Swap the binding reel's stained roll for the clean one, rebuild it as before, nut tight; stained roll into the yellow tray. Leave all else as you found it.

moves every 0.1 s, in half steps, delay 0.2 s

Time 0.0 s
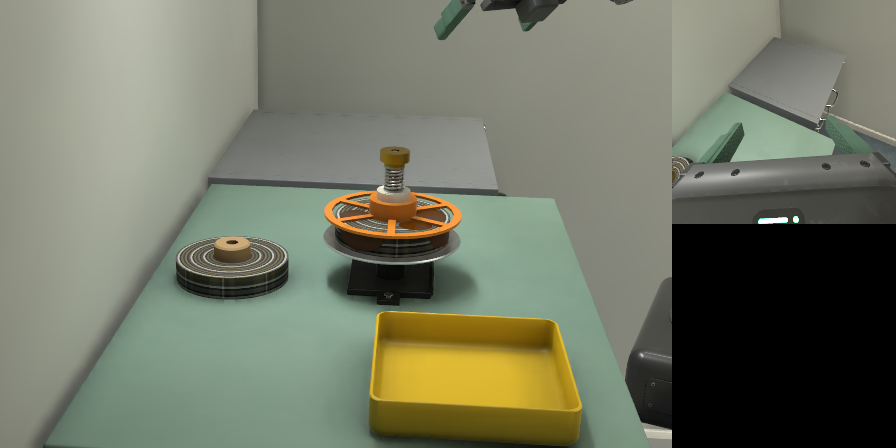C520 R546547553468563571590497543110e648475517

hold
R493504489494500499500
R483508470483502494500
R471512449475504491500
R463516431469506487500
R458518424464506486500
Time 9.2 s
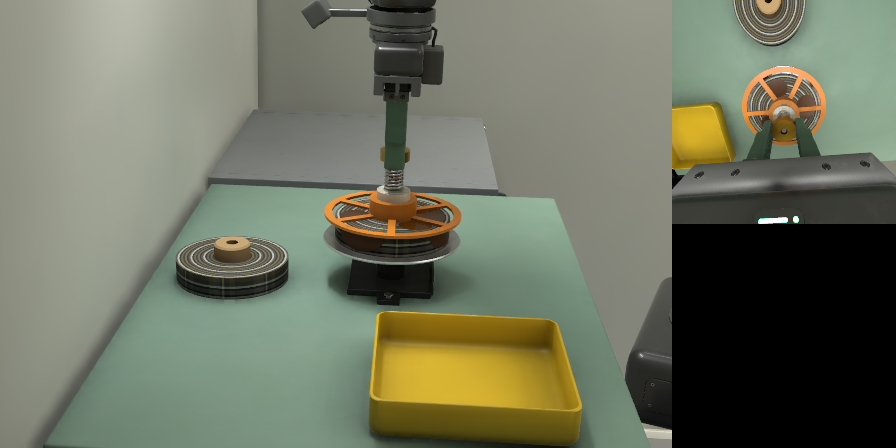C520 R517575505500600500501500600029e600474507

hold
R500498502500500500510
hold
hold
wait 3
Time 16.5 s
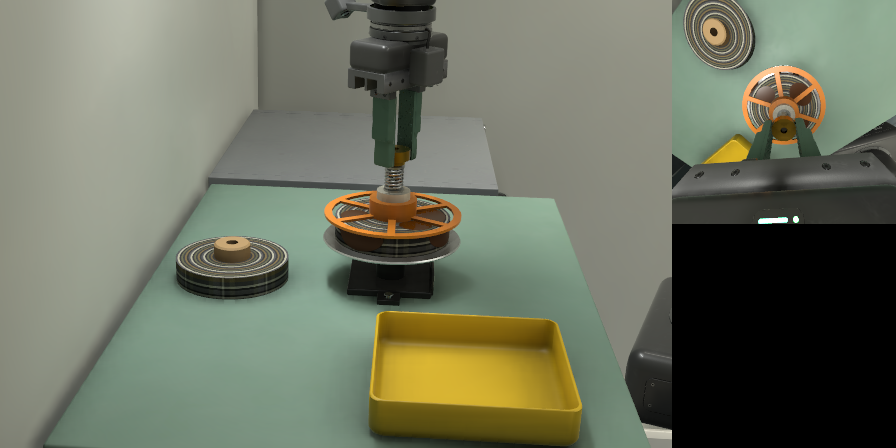C520 R518575505500600500556500583029e600474507

R500500502500460500500
hold
hold
R500500502500500500510
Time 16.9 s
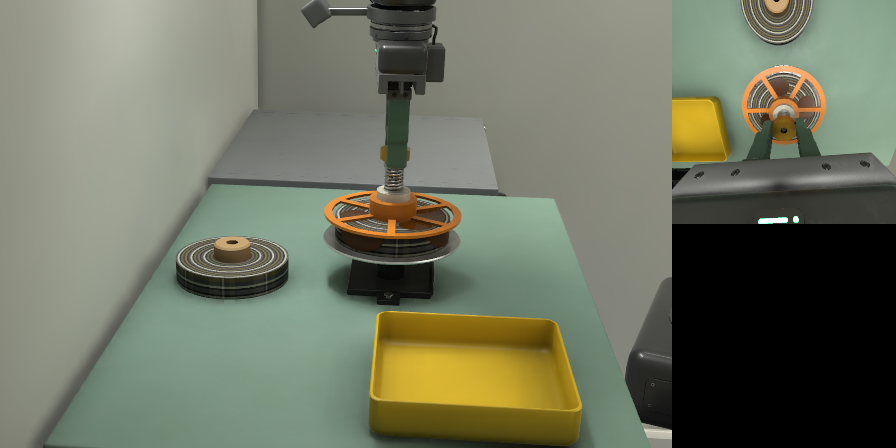C520 R518575505500600500500500600029e600474508

hold
hold
hold
R500500500500508500500
R500498500500546500500
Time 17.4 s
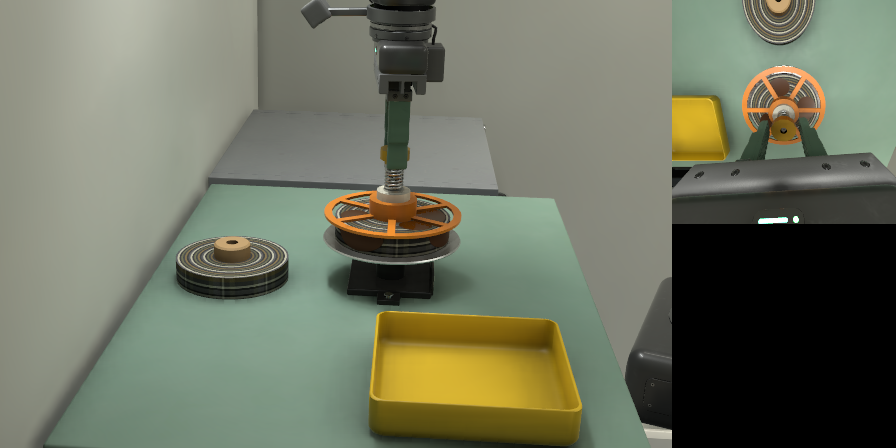C520 R517575505500600500500500600039e600474508

R502498502500588500500
R502500502500606500500
R502500500500610500500
R502498500500610500500
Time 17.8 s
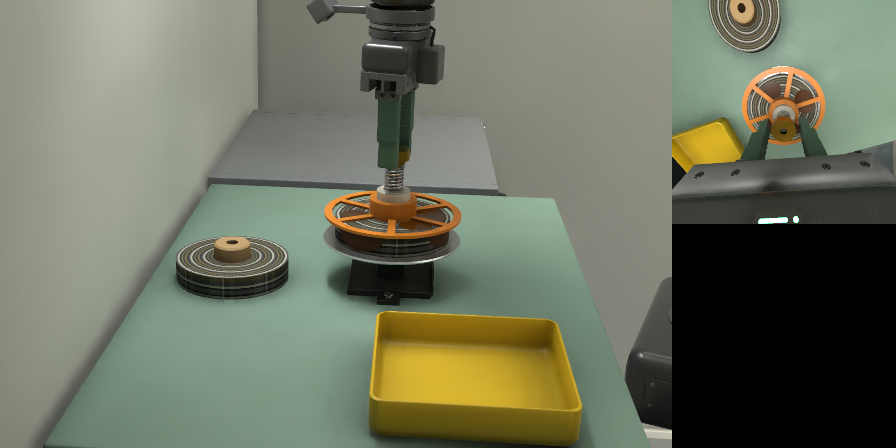C520 R517575505500600500552500585039e600474508

R502498500500610500500
R500500502500610500500
R500500502500608500500
R502498500500608500500
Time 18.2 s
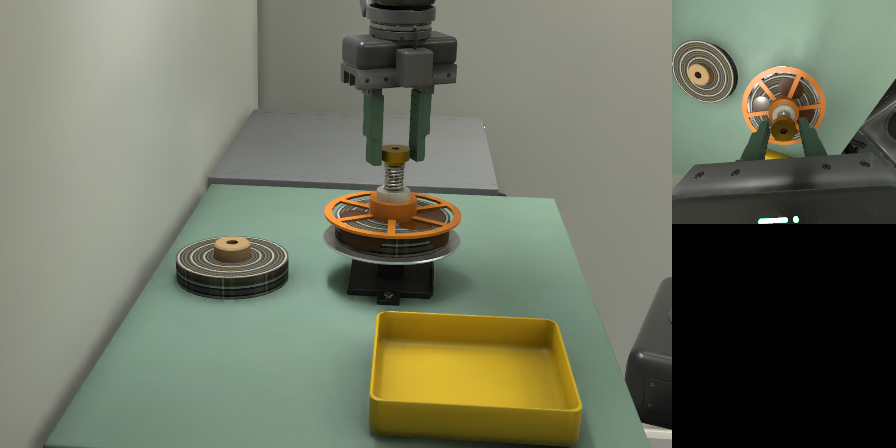C520 R518575505500600500596500528039e600474508

R502498500500610500500
R502500500500610500500
R500500502500610500500
R500500502500610500500
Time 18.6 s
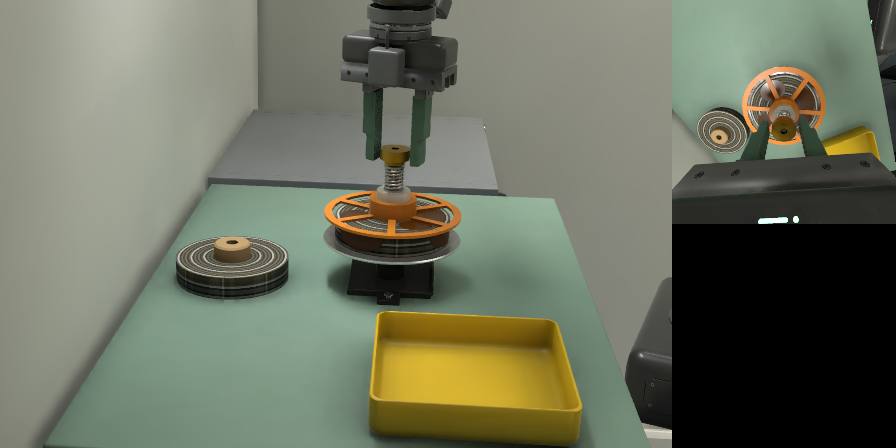C520 R518575505500600500579500439039e600474507

R502498500500608500500
R502498500500608500500
R502500500500610500500
R500500502500610500500
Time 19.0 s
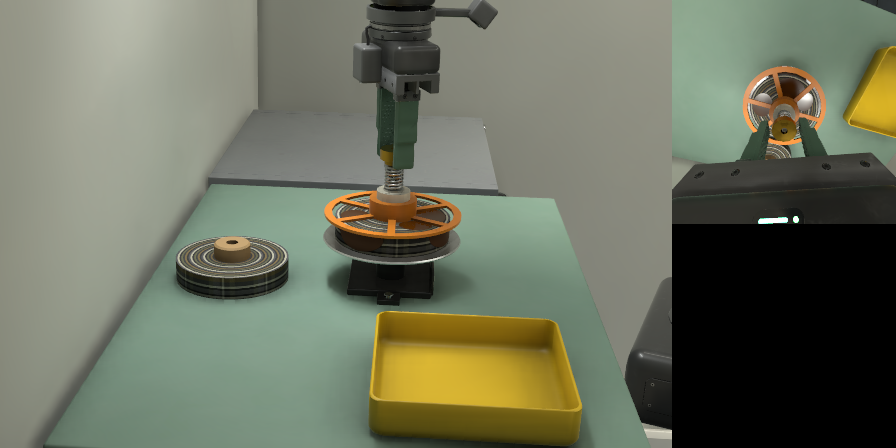C520 R518574505500600500519500402039e600474507

R500500502500610500500
R502498500498610500500
R502498500498608500500
R502500502500608500500
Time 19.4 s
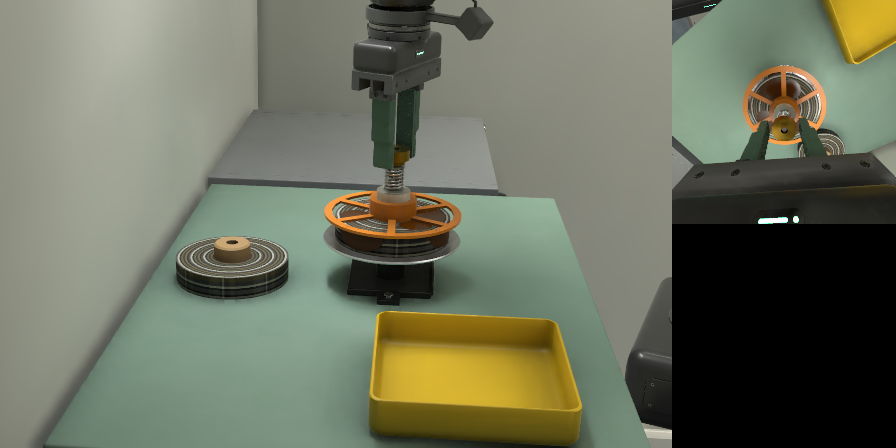C520 R517575505500600500439500421039e600474507

R500500502500610500500
R500498500500610500500
R500498500500610500500
R502500500500610500500
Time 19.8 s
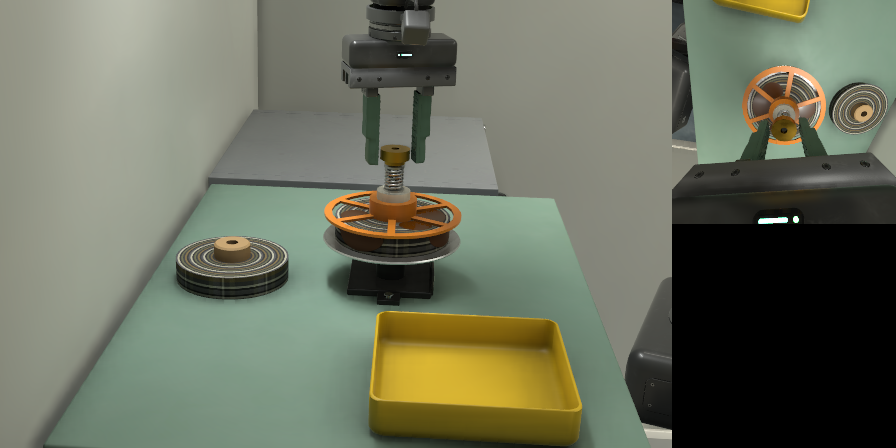C520 R517575505500600500400500492039e600474508

R502500502500602500500
R502498502500562500500
R502498500500522500500
R500500500
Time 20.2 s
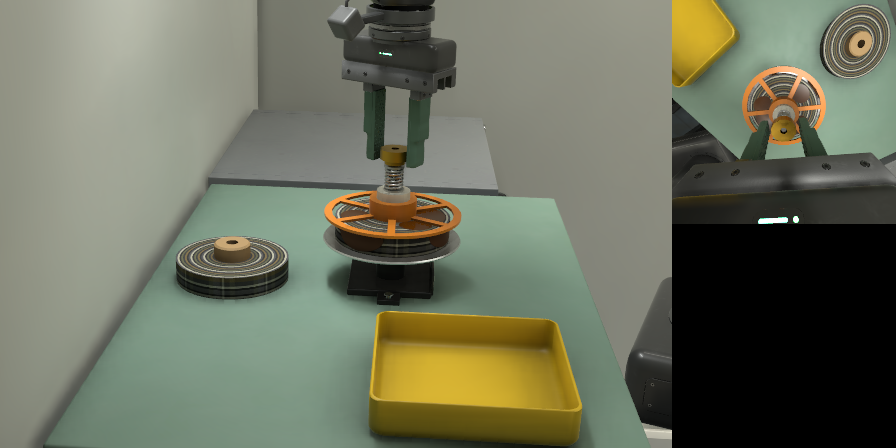C520 R517575505500600500423500563039e600474508

hold
hold
hold
R502498502500498500486
hold
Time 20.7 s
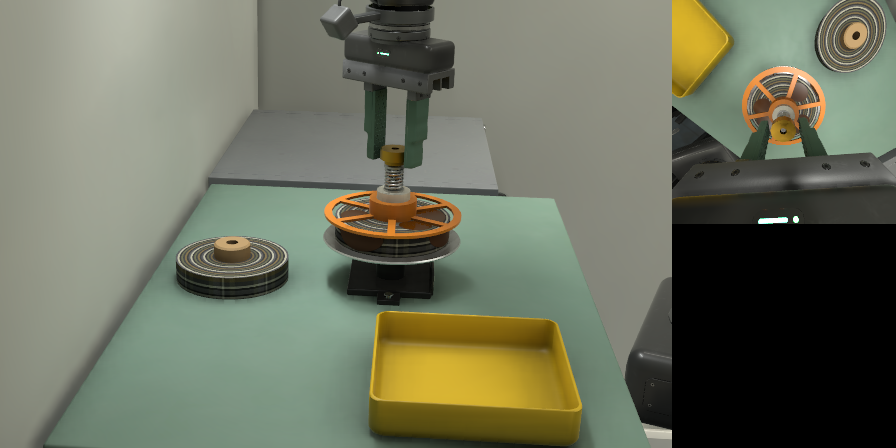C520 R517575505500600500425500566039e600474507

hold
hold
hold
hold
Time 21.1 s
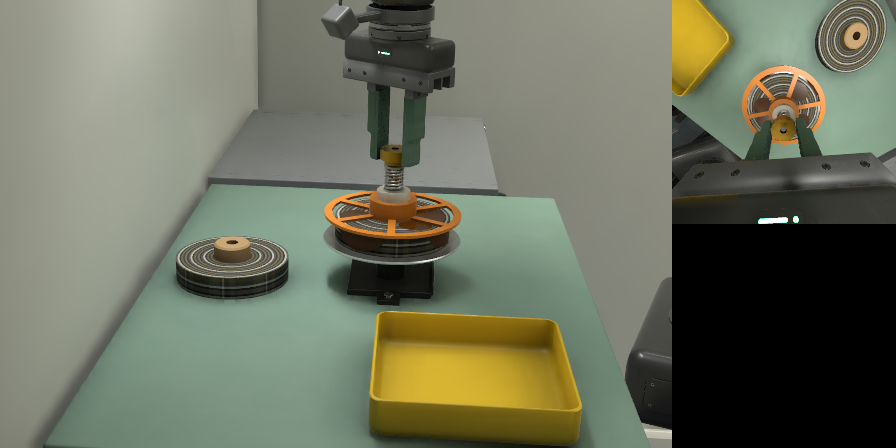C520 R518574505500600500425500566029e600474508

R500500500500476502500
R500500500500432502495
R500500500500400500500
R500500500500392500500
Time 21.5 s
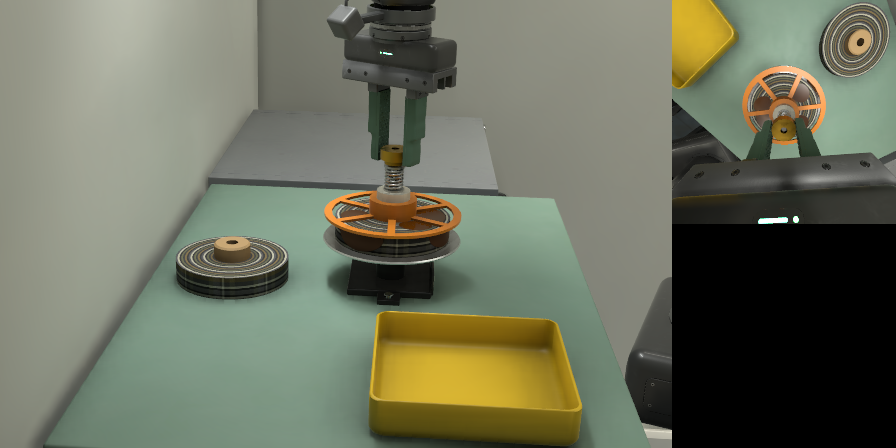C520 R518575505500600500416500554029e600474508

R500500500500392500500
R502500500500390500500
R502500500500390500500
R502500500500390500500
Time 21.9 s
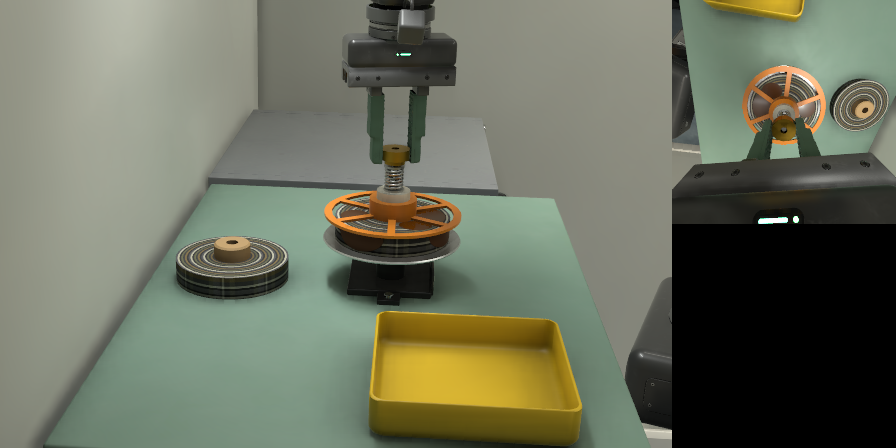C520 R517574505500600500403500476029e600474508

R502500500500390500500
R502500500500390500500
R502500502500390500500
R502500502500390500500
